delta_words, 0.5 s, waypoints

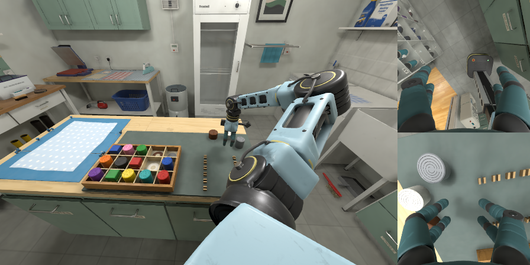R 162 483 546, -1 100 0, -22 -1 -98, 52, tips 19 -34 130, 19 34 131, -19 34 131, -19 -34 131. L -433 245 -149, 0 100 0, 54 0 84, 112, tips 19 66 131, 19 -66 131, -19 -66 131, -19 66 131. Base. Head -57 38. Camera 584, 0 62 78, 100 0 0

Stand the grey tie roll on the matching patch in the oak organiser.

R right 80 down 8 away 41 tipright 1 open 1t500501500i500501500m500501500r500499500 L right 0 tipaway 0 B500500500 E500500
